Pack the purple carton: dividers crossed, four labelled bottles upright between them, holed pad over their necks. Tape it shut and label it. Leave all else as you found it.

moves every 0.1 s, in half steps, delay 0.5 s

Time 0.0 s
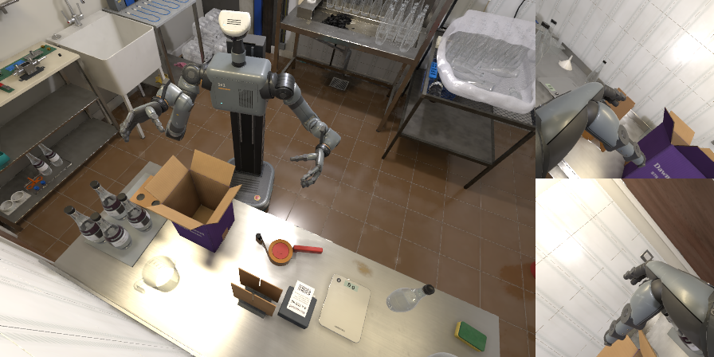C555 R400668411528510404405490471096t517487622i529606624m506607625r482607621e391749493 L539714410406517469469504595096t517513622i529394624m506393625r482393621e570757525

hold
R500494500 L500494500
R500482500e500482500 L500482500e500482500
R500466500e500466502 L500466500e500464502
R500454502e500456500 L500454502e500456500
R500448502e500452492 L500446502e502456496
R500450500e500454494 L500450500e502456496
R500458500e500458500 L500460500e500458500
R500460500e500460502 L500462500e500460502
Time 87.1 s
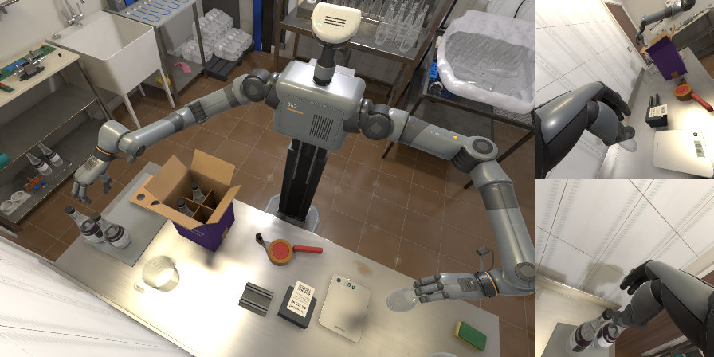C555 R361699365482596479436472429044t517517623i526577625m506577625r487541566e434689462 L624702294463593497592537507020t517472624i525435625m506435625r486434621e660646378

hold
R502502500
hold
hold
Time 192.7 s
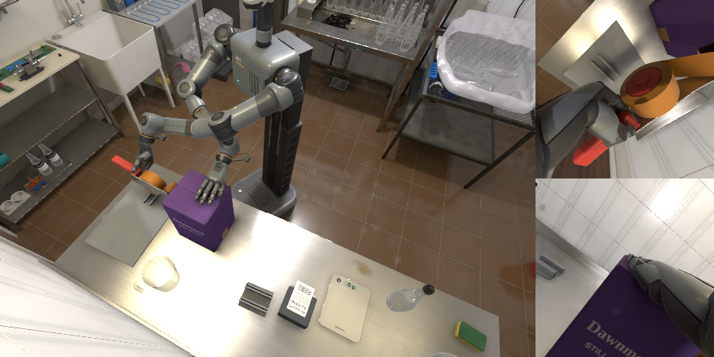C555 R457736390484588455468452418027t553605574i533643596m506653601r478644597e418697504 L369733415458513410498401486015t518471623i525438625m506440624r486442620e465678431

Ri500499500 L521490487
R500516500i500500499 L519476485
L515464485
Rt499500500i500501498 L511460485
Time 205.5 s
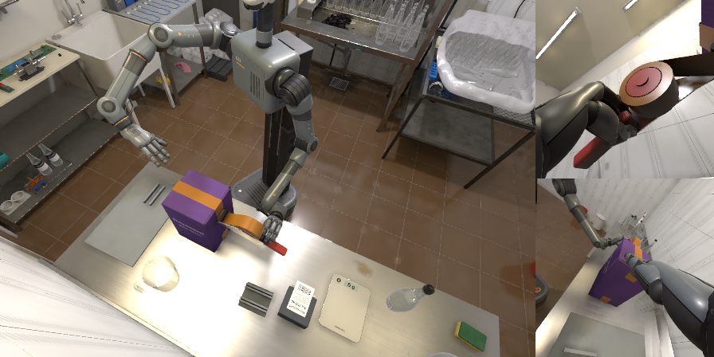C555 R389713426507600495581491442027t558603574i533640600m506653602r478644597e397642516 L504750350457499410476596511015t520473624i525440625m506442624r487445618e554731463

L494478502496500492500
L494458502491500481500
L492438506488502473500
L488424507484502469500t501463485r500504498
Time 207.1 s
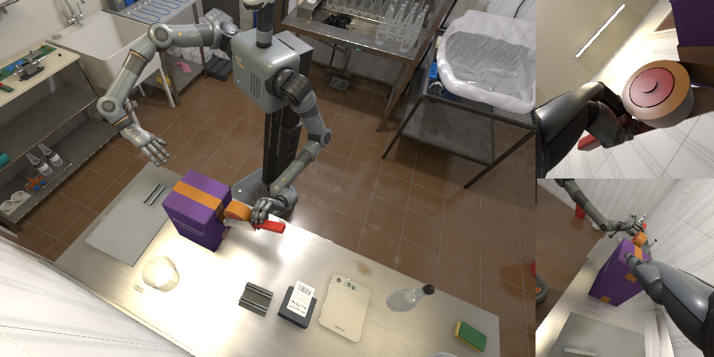C555 R389713426507600495581491442027t558603574i533640600m506653602r478644597e397642516 L497716353457500410535592483016t513475624i524445624m506441625r486439620e569725468

L498556502500500500500i499515494
L500554500500500498500
L514540495
L529524488498500498500
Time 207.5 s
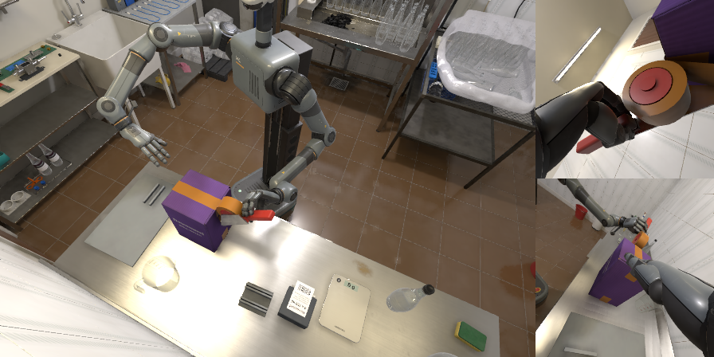C555 R389713426507600495581491442027t558603574i533640600m506653602r478644597e397642516 L489711357456499410555579473016t515475624i524443624m506441625r486440619e574722466

L537508484498500498500
L535500484500500498500t509460483
L521496491500500498500
hold
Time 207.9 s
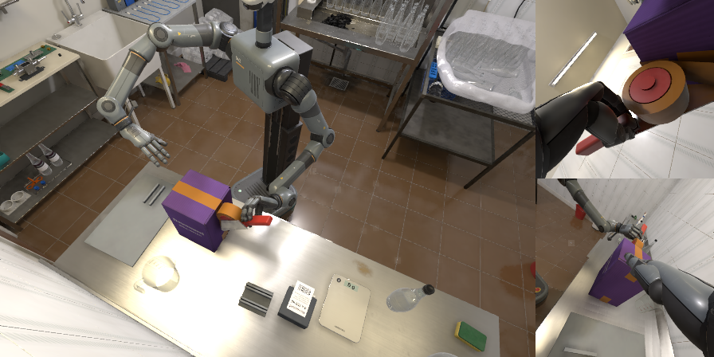C555 R389713426507600495581491442027t558603574i533640600m506653602r478644597e397642516 L489723357456499410557577472016t515475624i524443624m506441625r486440619e572723465

L500496502
hold
hold
hold
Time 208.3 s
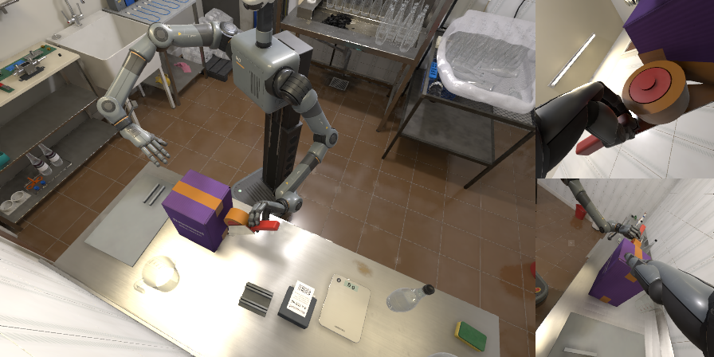C555 R389713426507600495581491442027t558603574i533640600m506653602r478644597e397642516 L497726353456499410559575471016t516475624i524443624m506441625r486440619e575721463

hold
L498498502
hold
hold
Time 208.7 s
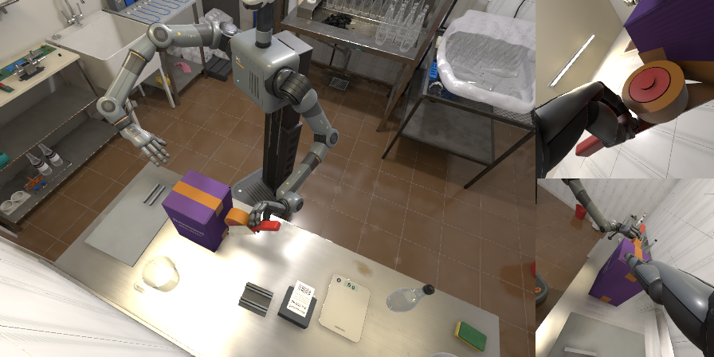C555 R389713426507600495581491442027t558603574i533640600m506653602r478644597e397642516 L497725353456499410559575471016t516475624i524443625m506441625r486441619e576720463

hold
hold
L516504507498502498500
L531512516496502494500
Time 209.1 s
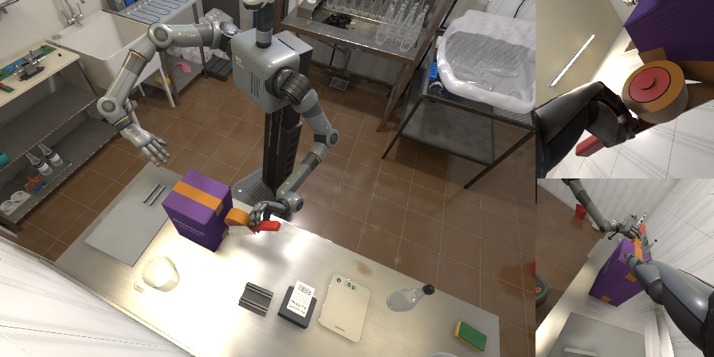C555 R389713426507600495581491442027t558603574i533640600m506653602r478644597e397642516 L497725353456499410559575471016t516475624i524443625m506441625r486441619e576720463

L547520525493504490500
L556524529491506487500
L562528532491506485500
L562528528493504486500
L559534521497502488500
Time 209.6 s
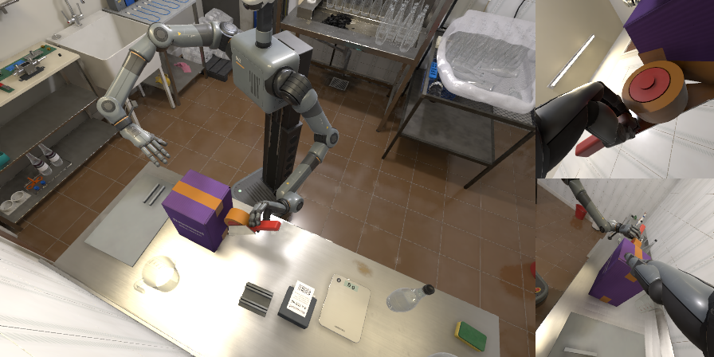C555 R389713426507600495581491442027t558603574i533640600m506653602r478644597e397642516 L498726354456499410560574470016t516474624i524442625m506441625r486441619e577720463

L551538511504498492500
L534540494518490497500
L519538479528484504500
L512538475530482508500
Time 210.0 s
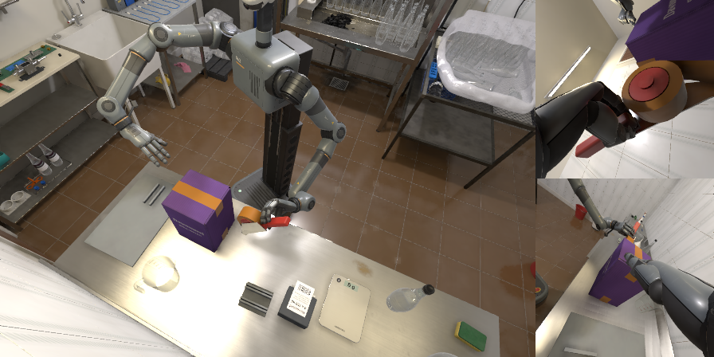C555 R389713426507600495581491442027t558603574i533640600m506653602r478644597e397642516 L509731359452498412566566463016t517474624i524442625m506441625r486441619e584713466

L510538473530480506500t508461483m500508496
L512540475532480506500e488512505
L513540477532482508500
L515540479532482508500
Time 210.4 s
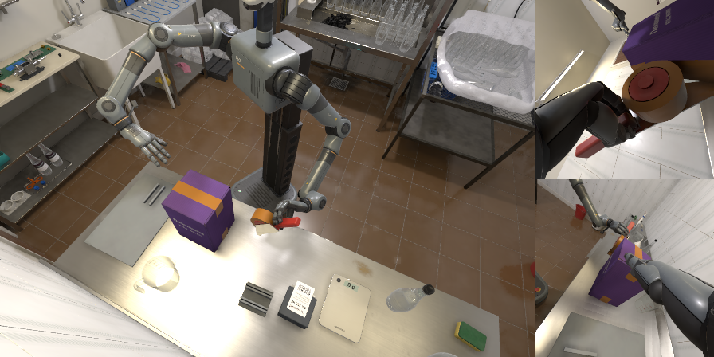C555 R389713426507600495581491442027t558603574i533640600m506653602r478644597e397642516 L520740361455505411571562467016t517474624i524442625m506441625r486441619e587710468

L515538481532482506500
L515538483532482506500
L515536483532480506500
L517532485530480506500
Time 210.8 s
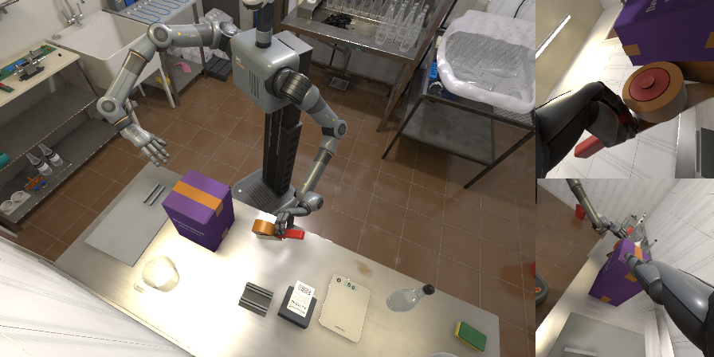C555 R389713426507600495581491442027t558603574i533640600m506653602r478644597e397642516 L523750355467524409571570493016t517474624i524442625m506442624r486442619e584713470

L517530489530482506500
L517528489532482506500i499518493
L517526491532480508500
L518524493530480506500
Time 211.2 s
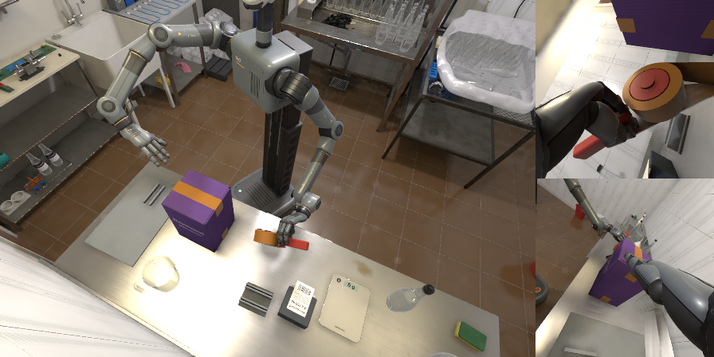C555 R389713426507600495581491442027t558603574i533640600m506653602r478644597e397642516 L527760350477544413568571519016t517474624i524442625m506442624r486442619e581716471

L516524495530482506500t505463484i498520491
L516524497530482506500
L516524499530482506500
L518524501530482506500
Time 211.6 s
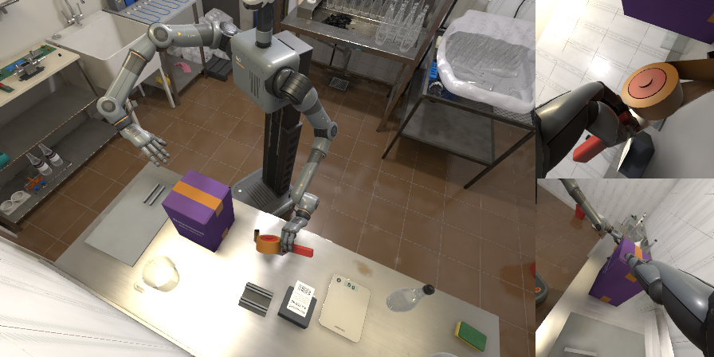C555 R389713426507600495581491442027t558603574i533640600m506653602r478644597e397642516 L531768347487563423561566544015t519473624i525441625m506441624r486443618e575720473

L518524503530482506500t503463484
L516526505530480506500
L516526507530480506500
L513524511530482506500
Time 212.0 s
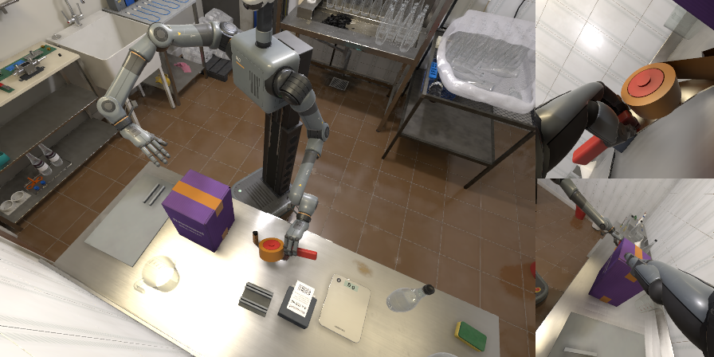C555 R389713426507600495581491442027t558603574i533640600m506653602r478644597e397642516 L534775346494579439550556566015t519473624i525440625m506441624r486443618e567725475

L513524513530482504500e489506485
L513524513530482504500t502464485i498522491m500509496e503500482
L513522513528484506500e513496481
L509516511522486503500e515496483
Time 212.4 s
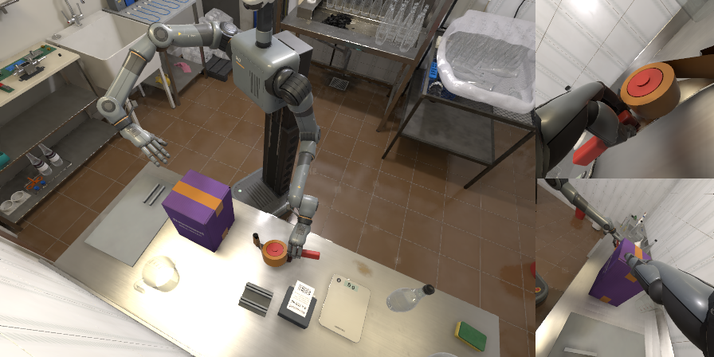C555 R389713426507600495581491442027t558603574i533640600m506653602r478644597e397642516 L538781347497591458537540584015t519472623i525439625m506441624r486443618e558729474

L507514510516490501500t501473491i499517494m500507497r500504498e511496489
Lt500490498i500506498m500503499r500501499e506498494
Lt501500500i500499500m500499500r500499500
Lt500501500i500498500
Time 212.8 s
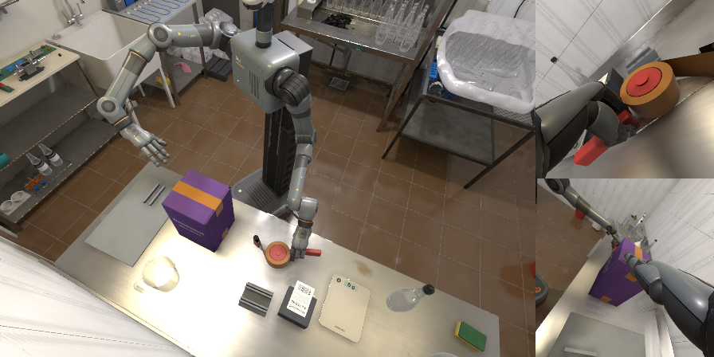C555 R389713426507600495581491442027t558603574i533640600m506653602r478644597e397642516 L541788350498598481523519595015t519472623i525439626m506441625r486443619e555731470

L502504500502500500500t500501499i500498500m500498500r500498500
Lt500502499i500498500m500497500r500497500
L500500500t500504500i501493500m500493500r499494501
Lt498509500i501489499m500489500r499488502
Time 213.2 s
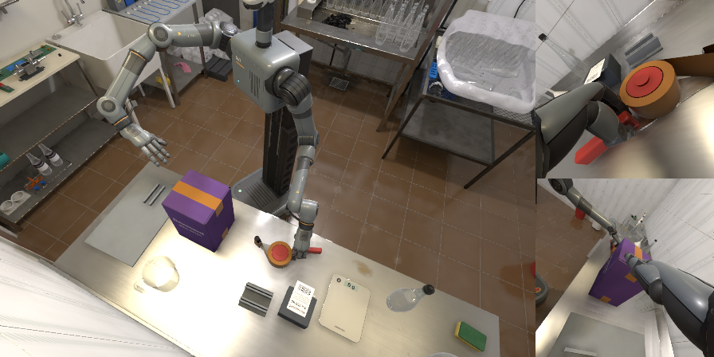C555 R389713426507600495581491442027t558603574i533640600m506653602r478644597e397642516 L543790352497600492516508598016t519473624i525439626m506441625r486443619e558730468

Lt498510500i501487499m500486500r499487502
Lt498506500i501491499r499488501
L500500500t499502500i500496500
Lt499499500
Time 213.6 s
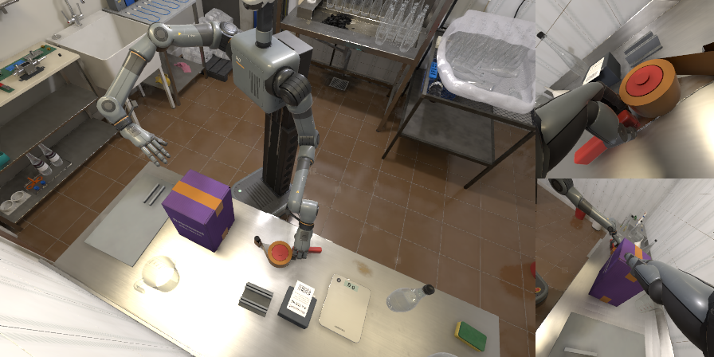C555 R389713426507600495581491442027t558603574i533640600m506653602r478644597e397642516 L543791353497600493516507598021t519475623i525437626m506439625r486440619e558730467

hold
hold
hold
hold
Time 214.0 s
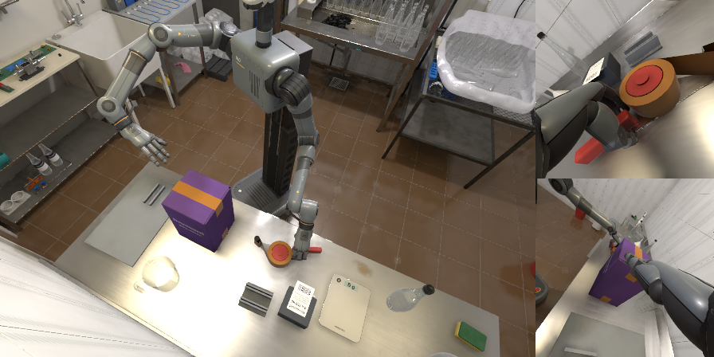C555 R389713426507600495581491442027t558603574i533640600m506653602r478644597e397642516 L543791353497600493516507598043t518484623i526424625m506425625r485427621e558730468

hold
L500502498
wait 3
L500482500e516494501
L500464500e532486502
L500442500498500500500e534486504
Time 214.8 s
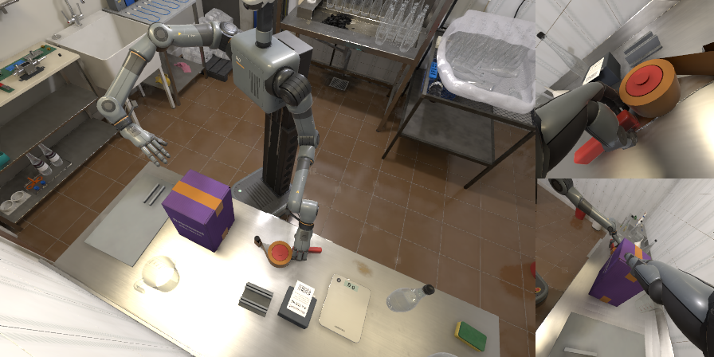C555 R389713426507600495581491442027t558603574i533640600m506653602r478644597e397642516 L543791353497600493516507598044t517483623i526423625m506423625r485424621e558730467

L502424498
L507418488490504503500
L511426479482508505500t500497500i500503500m500503500r500502500
L514446471474510506500t500495500i499506500m500505500r500504500
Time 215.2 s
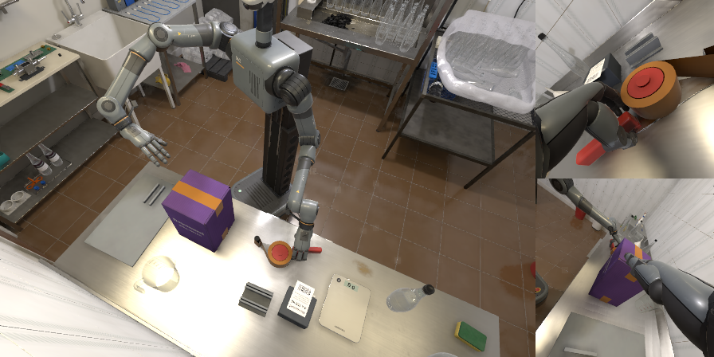C555 R389713426507600495581491442027t558603574i533640600m506653602r478644597e397642516 L543788352497600493516507598044t517483623i526423625m506423625r485424621e559730467

L516468467471510508500t500495500m500505500r500504500
L520486465469512510500t500496500i500505500m500505500r500504500
L520494463467512510500t500496500m500504500r500504500
L518502465469512508500t500498500i500503500m500501500
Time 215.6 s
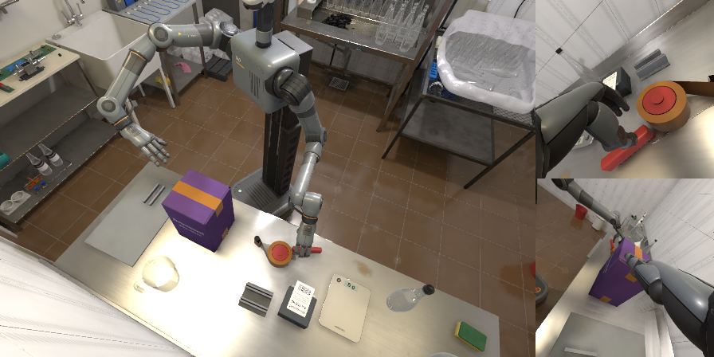C555 R389713426507600495581491442027t558603574i533640600m506653602r478644597e397642516 L544773351495599487518513598044t517483623i526423625m506423625r485424621e565727468

L516504465469512508500t501491499i499506499m500503499
L516508465467512510500t500499500i500501500m500501500
L516510465469510510500i500499500
L518512465469510510500
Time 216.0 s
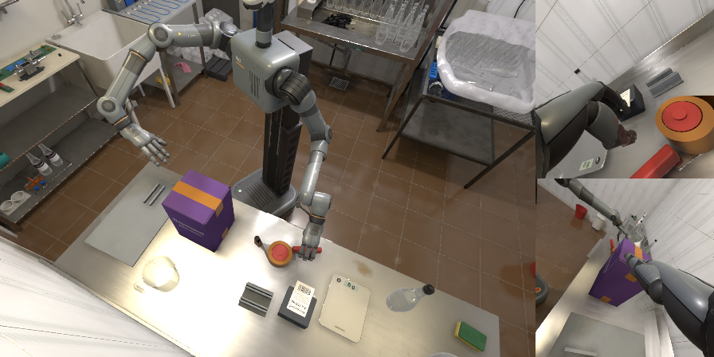C555 R389713426507600495581491442027t558603574i533640600m506653602r478644597e397642516 L547766342487593467524535590032t517478623i526430625m506429625r485428621e571724468

L520510465471510510500
L518506471478508507500
L509502481482506505500
L502500492490504503500
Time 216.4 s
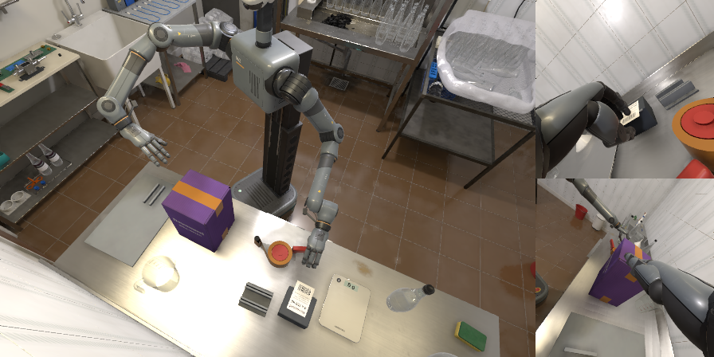C555 R389713426507600495581491442027t558603574i533640600m506653602r478644597e397642516 L550767334477582447528557577024t517473623i525433625m506431624r485431621e581716463

hold
hold
L500500500
L500502498
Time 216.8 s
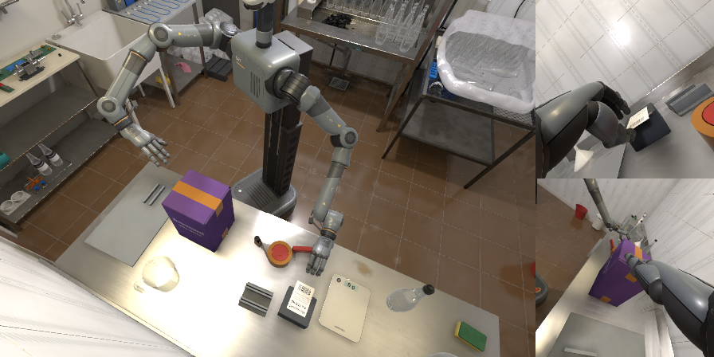C555 R389713426507600495581491442027t558603574i533640600m506653602r478644597e397642516 L554769326469569435529572563028t517475623i525431625m506431625r485431621e589703446

L495508490
L489518481
L486528469
L482534461
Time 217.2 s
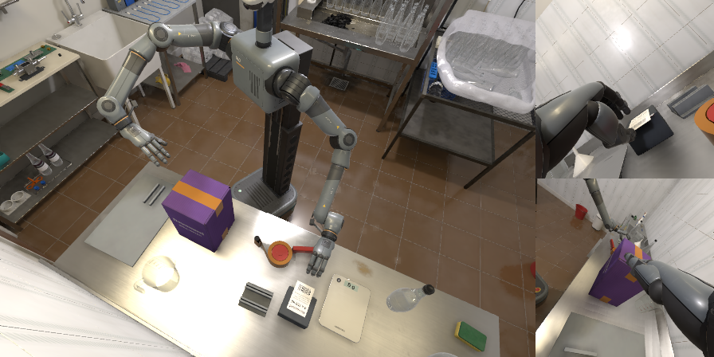C555 R389713426507600495581491442027t558603574i533640600m506653602r478644597e397642516 L554768326468567433529574560028t517475623i525431625m506431625r485431621e587703443

L482528461
L484518467
L486510471
L486508471
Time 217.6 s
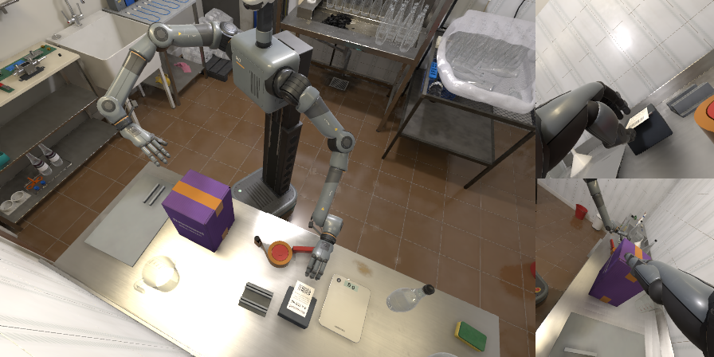C555 R389713426507600495581491442027t558603574i533640600m506653602r478644597e397642516 L553771323468567433529574560028t517475623i525431625m506431625r485431621e585704440

L488506473
L489504477
L493502488
hold
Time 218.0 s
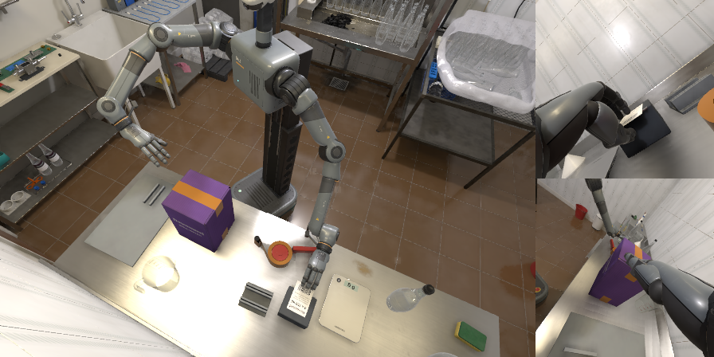C555 R389713426507600495581491442027t558603574i533640600m506653602r478644597e397642516 L549776315468567433529574560028t517475623i525431625m506431625r485431621e575708431

hold
Lt500498500i500503500m500503500r500502500
Lt500496500i499505500m500505500r500504500
L500500500t500496500i499505500m500505500
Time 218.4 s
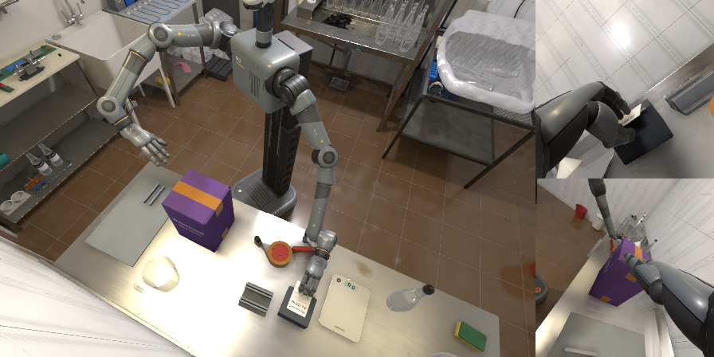C555 R389713426507600495581491442027t558603574i533640600m506653602r478644597e397642516 L547777309468567433529574560028t517475623i525431625m506431625r485431621e567710425

Lt500496500i499506500m500506500r500504500
Lt500496500i499506500m500506500r500504500
Li499506500m500506500r500504500
Lt500496500i499506499m500500499r500504500
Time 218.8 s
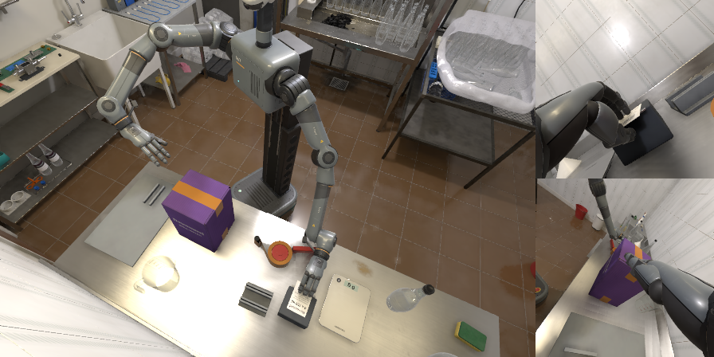C555 R389713426507600495581491442027t558603574i533640600m506653602r478644597e397642516 L547777309468567433529574560026t517475623i525432625m506432625r485431621e567710424

Lt500496500i500501499r500504500
Lt500496500m500499499r500504500
Lt500499500i500503499m500501500r501506500
Lt500496499i499507499m500503500r501506500
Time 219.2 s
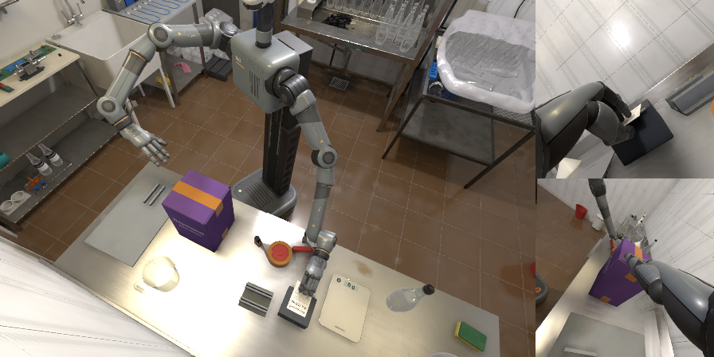C555 R389713426507600495581491442027t558603574i533640600m506653602r478644597e397642516 L547777309468567433529574560014t517470623i525439625m506438625r486436621e567710424

hold
Lt500495498i499507498m500503499r500501500
Lr500502499
Li499507498m500502500
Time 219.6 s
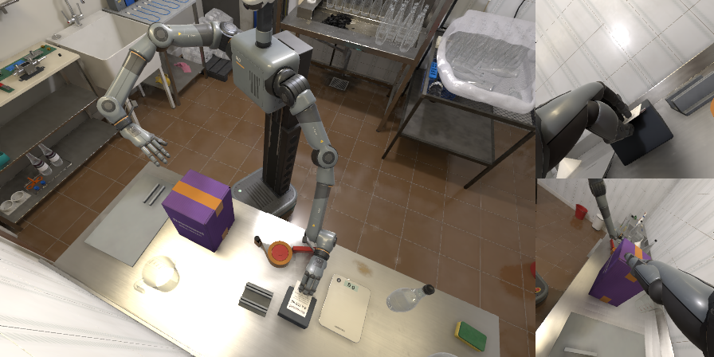C555 R389713426507600495581491442027t558603574i533640600m506653602r478644597e397642516 L547777309468567433529574560011t517467624i525440625m506438624r486441621e567710425

Lm500502500
Lt500498500
L500504500
L500496500496500502500
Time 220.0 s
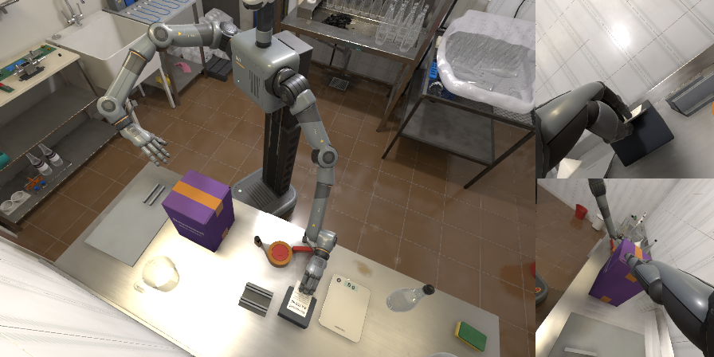C555 R389713426507600495581491442027t558603574i533640600m506653602r478644597e397642516 L547777309468567433529575560006t517464623i524442625m506441624r487444621e567710425

L500486498490500505500
L500476498486500507500t501497499m500501499
L500468500486500507500t501495499i500503499m500502500
L504458506488500505500
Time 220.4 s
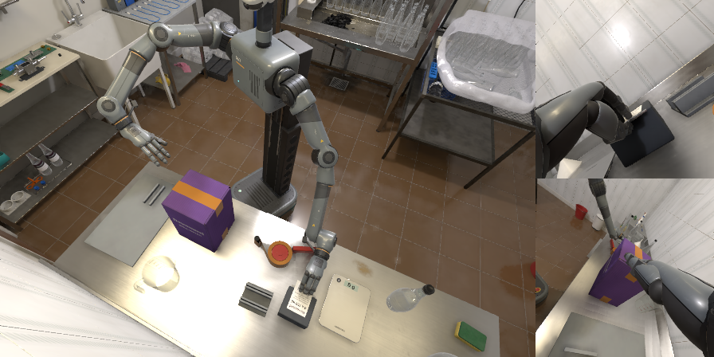C555 R389713426507600495581491442027t558603574i533640600m506653602r478644597e397642516 L547776309468566433529575560004t517464622i524443625m506442624r487445621e567710424

L509450515492500504500t500496499m500501500
L511440521494500502500t500497499i500503499m500501499e564472536
L509436523496500502500t500495499i500504499m500502499
L503436524498504502500t500494498
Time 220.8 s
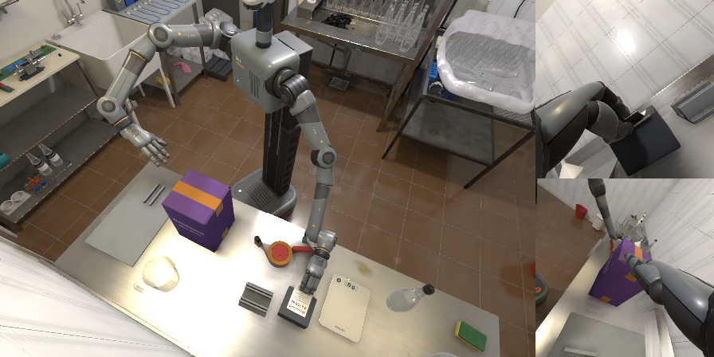C555 R389713426507600495581491442027t558603574i533640600m506653602r478644597e397642516 L547773309465560428526580554001t517464623i524448624m506443624r487446620e567711425

L496438528498508502500t501493498i500505498
L486438533496514502500t501492497i500506498m500503499
L476436541498518502500t501491497
L463434548498526502500
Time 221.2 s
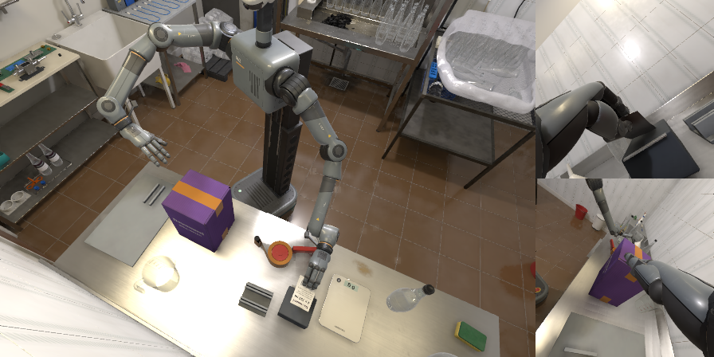C555 R389713426507600495581491442027t558603574i533640600m506653602r478644597e397642516 L548761312464555424524584549000t517461622i524448624m506444624r487446620e576707431

L453430553498534502500i499506497
L447432555500536502500e533424492
L443434555500538502500
L443436555500538502500
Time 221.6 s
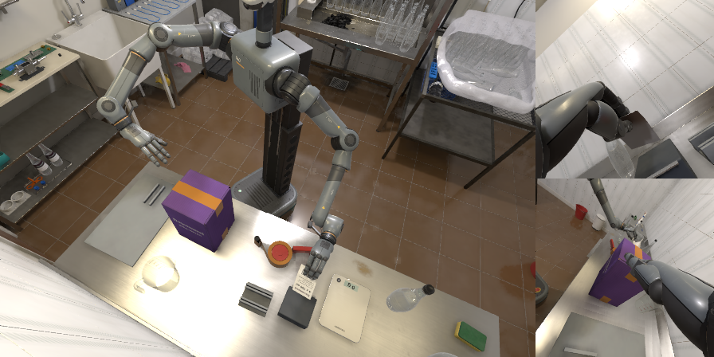C555 R389713426507600495581491442027t558603574i533640600m506653602r478644597e397642516 L546748319458553426526585546000t517461622i524449624m506445624r487446620e587700438

L443434555500538502500
L443434555500538502500
L441432555498538502500e504458494
L441434555500538502500e504486504
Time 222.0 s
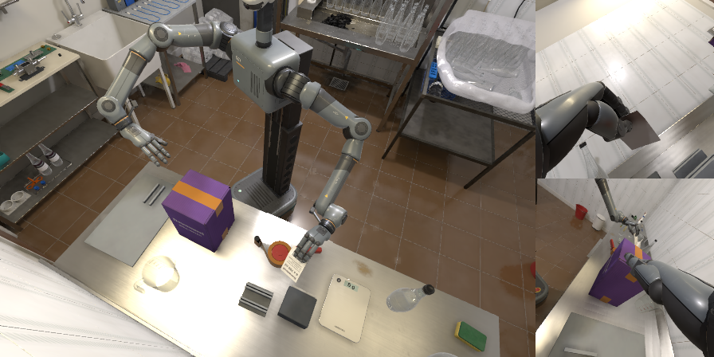C555 R389713426507600495581491442027t558603574i533640600m506653602r478644597e397642516 L535733331441553438536585538000t517460622i524449624m506445624r487446620e596686441

L443436553500536502500e502496502
L439440552500536502500e498506498
L435446552500538502500e494516494
L429452552500538502500e489520483
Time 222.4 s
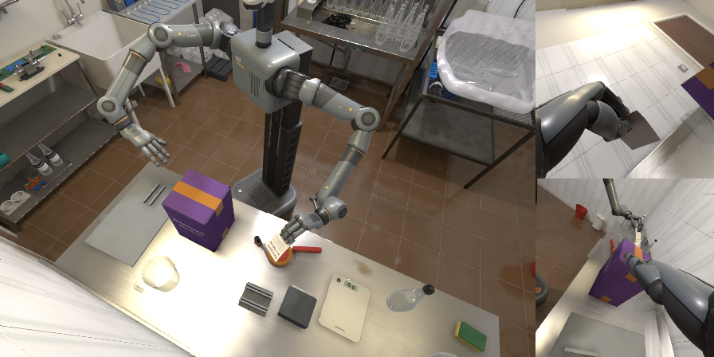C555 R389713426507600495581491442027t558603574i533640600m506653602r478644597e397642516 L522718344426552457545585527000t517460622i524449624m506445624r487446620e599671438

L423460552500536502500
L417468551500536502500
L413478553500536502500
L411488549500534502500
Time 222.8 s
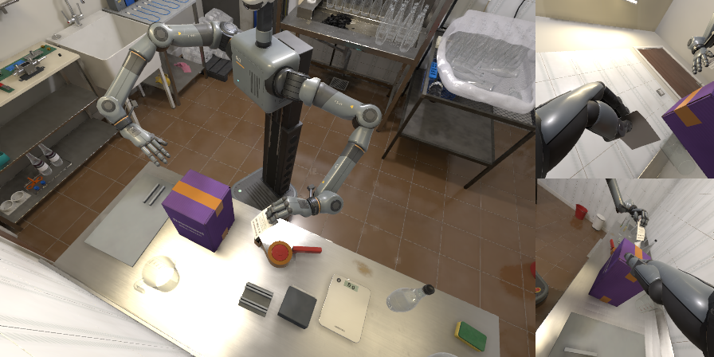C555 R389713426507600495581491442027t558603574i533640600m506653602r478644597e397642516 L508704356417551479549586513000t517460622i524449624m506445624r487446620e600669439

L409494547500532500500
L405502547500530500500
L405510545500530500500
L409512541500528500500
